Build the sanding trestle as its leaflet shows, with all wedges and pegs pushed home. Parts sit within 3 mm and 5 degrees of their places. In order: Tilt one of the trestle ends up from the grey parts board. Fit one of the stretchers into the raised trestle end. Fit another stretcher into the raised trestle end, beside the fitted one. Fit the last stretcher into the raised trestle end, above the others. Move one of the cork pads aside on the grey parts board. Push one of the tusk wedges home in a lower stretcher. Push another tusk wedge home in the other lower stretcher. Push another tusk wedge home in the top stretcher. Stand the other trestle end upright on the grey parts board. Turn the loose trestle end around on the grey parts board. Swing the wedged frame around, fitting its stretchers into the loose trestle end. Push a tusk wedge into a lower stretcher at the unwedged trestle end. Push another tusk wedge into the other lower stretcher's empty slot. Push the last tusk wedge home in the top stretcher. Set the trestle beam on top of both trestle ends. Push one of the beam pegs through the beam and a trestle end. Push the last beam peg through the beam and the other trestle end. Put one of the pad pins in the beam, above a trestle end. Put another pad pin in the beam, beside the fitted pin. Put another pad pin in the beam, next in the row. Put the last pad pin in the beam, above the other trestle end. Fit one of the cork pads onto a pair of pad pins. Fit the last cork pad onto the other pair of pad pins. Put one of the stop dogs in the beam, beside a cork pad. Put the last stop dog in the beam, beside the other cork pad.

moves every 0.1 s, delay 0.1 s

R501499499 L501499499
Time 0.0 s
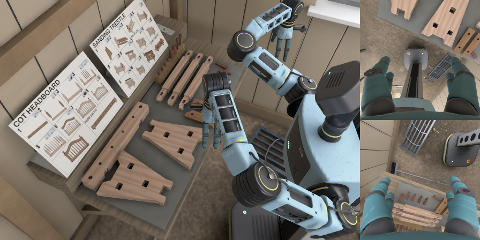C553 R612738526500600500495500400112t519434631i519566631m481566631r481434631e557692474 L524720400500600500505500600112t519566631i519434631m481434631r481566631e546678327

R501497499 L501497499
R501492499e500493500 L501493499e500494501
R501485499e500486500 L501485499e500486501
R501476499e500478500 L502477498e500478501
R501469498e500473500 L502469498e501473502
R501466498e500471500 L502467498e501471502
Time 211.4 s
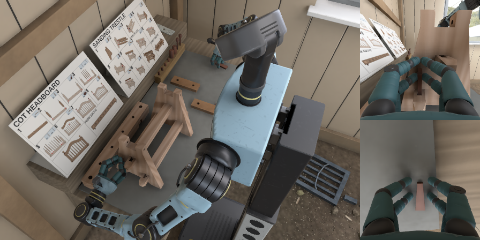C553 R551796568490599506554500584030t519477631i519523632m481522631r481477631e573696505 L439763393543484589590499456000t519508631i519492631m481490628r481510628e478734321

Rm500496500r500505500 L501503501494501503500
Rt500506500i500494500m500495500 L501505502491501503500
Rt500506500i500494500m500494500r500506500 L501507502491501504500
Rt500506500i500494500m500495500r500506500 L502511502
Rt500506500i500494500m500495500r500506500 L502514502496500502500
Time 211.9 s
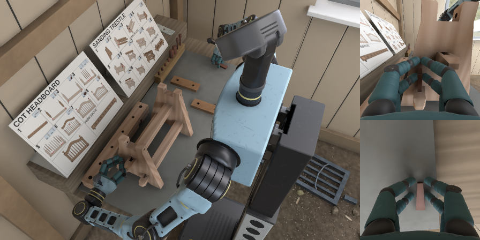C553 R551796568490599506554500584014t519485631i519515632m481517631r481480632e573696505 L440765393545493589589499455000t519508631i519492631m481490628r481510628e478734319

Rt500506500i500494500m500494500r500506500 L502515502
R501502499t500506500i500494500m500494500r500507500 L502513502
Rt500506500i500494500m500494500 L501509502
Rt500502499i500497498m500496498r500505498 L501505501
Rt500504497i500493496m500492496r500510496
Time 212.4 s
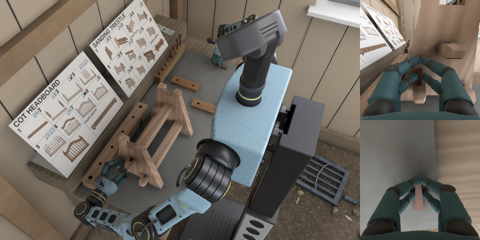C553 R551796567490599506554500584000t519494632i519508632m481512632r481482632e573696505 L440771394545496589589499455000t519508631i519492631m481490628r481510628e477734322

Rt500502498i500494497m500493497r500509497
Rt500501499i500497498m500495498r500507498
Rr500507498
hold
hold
Ri500497499
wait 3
R499480496 Lm500508497r500492497
R495460490500499500500 Lm500499500r500499500
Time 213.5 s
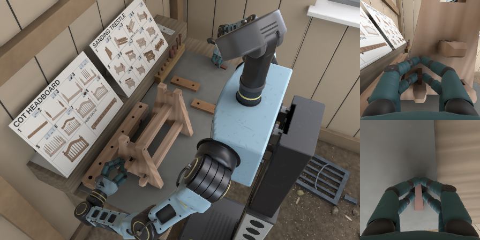C553 R551796567490599506554500584000t519493630i519507630m481511631r481482631e573696505 L440771394545496589589499455000t519508631i519492631m481490628r481510628e477734322

R487448476500497500500 Lt500502500i500498500m500498500r500502500
R478449461499495500500 L500498497t500505500i500495500m500496500r500504500
R472453450499494500500 L492495480501499501500t500513500i500486500m500489501r500512501
R468456446499493499500 L483488465501498504500t500513500i500486500m500485502r500514502
R466457445500493499500 L482474465503495510500m500490502r500509502e503493466
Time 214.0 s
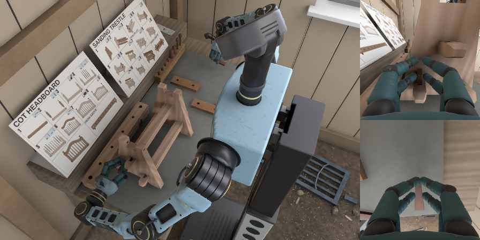C553 R545781558490599505551500586000t519493630i519507630m481512631r481483631e588683504 L440771393545496589589499455011t519514631i519487631m481485629r481516629e477734322

R466458444500493499500 L488458476505492515500m500498502r500502502
R466459444499494500500e517495491 L496446489507491519500r500499501
R467459444499494500500e512497493 L500439496507490521500
R467459444498494499500e508499496 L501436499508489522500m500501500
R467460444498493499500e502500499 L501436500508489523500
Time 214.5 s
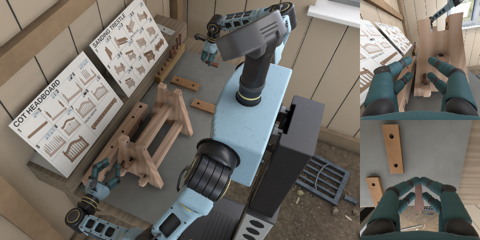C553 R532766537491599504543500590000t519493630i519507630m481512631r481483631e598679500 L434756384537499593592518464030t519523631i519477631m481477631r481523631e481732306

R466460443498493499500 L502437502508489523500
R466461443499493499500 L503438503508489523500
R466461443499493499500 L508440508508491523500
R466463443499493499500 L513443514508492524500
R465464443499494499500 L521448523507495525500
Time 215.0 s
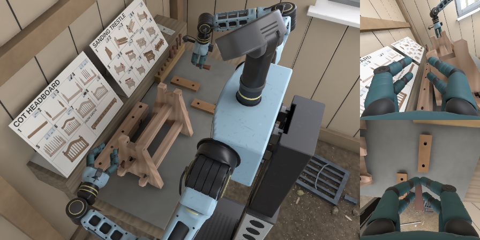C553 R518749513492600502534501594000t519493630i519507630m481512631r481483631e595679501 L435730386522500598584551481031t519523631i519477631m481477631r481523631e490729294

R464466442499494499500 L528454531506496526500e504501498
R463468442499494499500 L536460540505499526500
R462470442499493499500 L541466546504501526500
R461473441500493499500e444496513 L546471550503502525500
R460474441500494499500 L549476551502502525500
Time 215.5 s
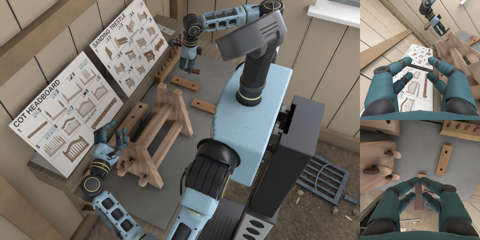C553 R505738494493600501527501596000t519493630i519507630m481512631r481483631e584679505 L445715398519501598565575487031t519523631i519477631m481477631r481523631e490730294

R460474441500494499500 L553484550503501526500
R461475441499494499500e432489500 L557493547503499526500e497506512
R461474440499494499500 L560504542505497526500e505512511
R461474441500494499500 L563513538506494525500e515516510
R461474441500494499500 L564521534507493524500e528521511
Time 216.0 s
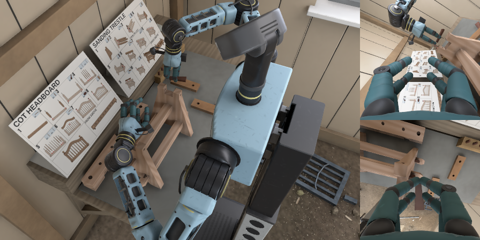C553 R487727469495600501518500598000t519493630i519507630m481512631r481483631e553675506 L466710420517504598532594490031t519523631i519477631m481477631r481523631e489733300

R460474441500493499500 L562523530507492523500
R460474440499493500500 L547517521506494517500
R462476443499494500500
R473482458
R484490475500498500500
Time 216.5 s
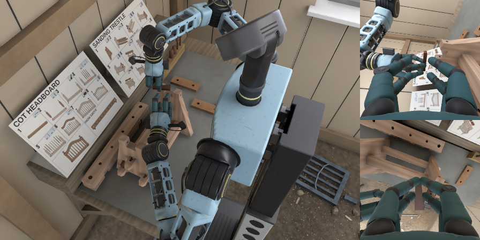C553 R472717447497600500510500600000t519493630i519507630m481512631r481483631e528670496 L484717429508500600510600499031t519523631i519477631m481477631r481523631e500739304

hold
hold
hold
L502500500
hold
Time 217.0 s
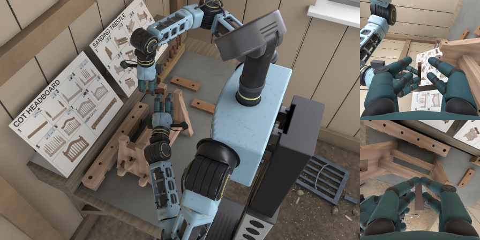C553 R469716443497600500509500600000t519493630i519507630m481512631r481483631e526670494 L485717429508500600509600500031t519523631i519477631m481477631r481523631e500739304

hold
R501500500
R502500501 L501500499
hold
hold
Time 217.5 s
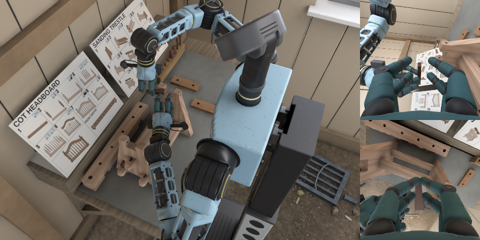C553 R469716443497600500509500600000t519493630i519507630m481512631r481483631e526670494 L485717429508500600509600500031t519523631i519477631m481477631r481523631e500739303

hold
hold
L501498510496500501500
L501497520493499502500
L502498527
L502499528496499502500
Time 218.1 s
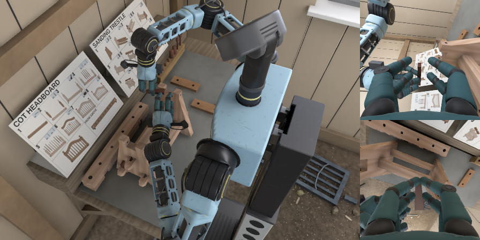C553 R469716443497600500509500600000t519493630i519507630m481512631r481483631e526670495 L485717431508502600508600497031t519523631i519477631m481477631r481523631e500740307

L502500520
L502500511499500501500
hold
L501499500
hold
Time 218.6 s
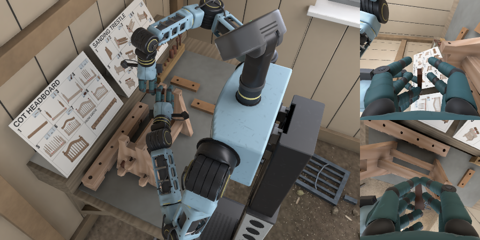C553 R469716443497600500509500600000t519493630i519507630m481512631r481483631e526670495 L485717439507506600507600493031t519523631i519477631m481477631r481523631e500743316

hold
Lt500491500i500508500m500507500r500493500
Lt500485500i500509501m500517495r500483495
Li500509501m500517494r500483494
Li500510500m500517493r500483493
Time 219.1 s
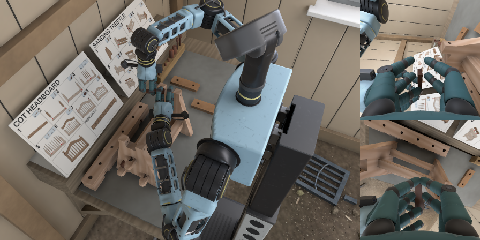C553 R469716443497600500509500600000t519493630i519507630m481512631r481483631e526670495 L485717439507506600507600493011t519511631i519484632m481489628r481511629e500743316

Li500508499m500516492r500484492
Lm500516492r500484492
hold
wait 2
Rt500497501i500502501m500499500r500502500
Rt500475505i500524505m500520504r500483503
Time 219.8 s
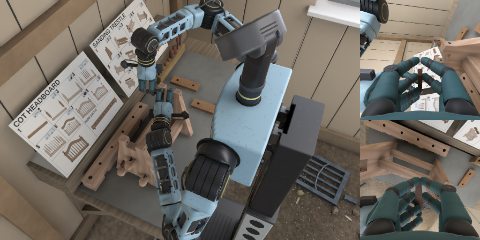C553 R469716443497600500509500600000t519493631i519507630m481512631r481482632e526670495 L485717439507506600507600493000t519508631i519492631m481490628r481510628e500743316

Rt500452503i500548503m500544502r500461502
Rt500450499i500552499m500549499r500456499
Rm500535496
hold
Rt500495498
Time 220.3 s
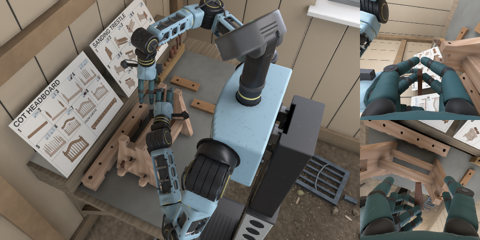C553 R469716443497600500509500600107t519438632i519561632m481561632r481438632e526670495 L485717439507506600507600493000t519508631i519492631m481490628r481510628e500743316

hold
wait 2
R502491504500499501500
R505475513
R508469529499498503500e524488513 L497500499499500498500
R512477548499497504500 L489500498498501495500
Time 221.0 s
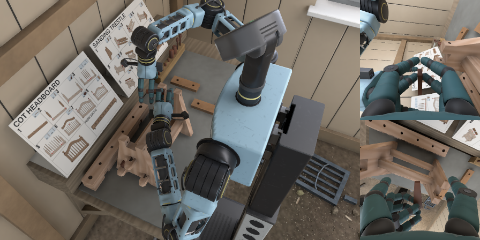C553 R469714444497600500508500600112t519436631i519563631m481564631r481436632e527669495 L485717439507506600507600493000t519508631i519492631m481490628r481510628e500743316

R519493560499496504500 L477490497497503491500
R526509565498494503500 L466472496496505487500
R536522559498492501500r500501500 L456457493495505484500e455487519
R543532549497491499500 L454448487493507480500e452483520
R550539540496491498500 L458451476493507478500
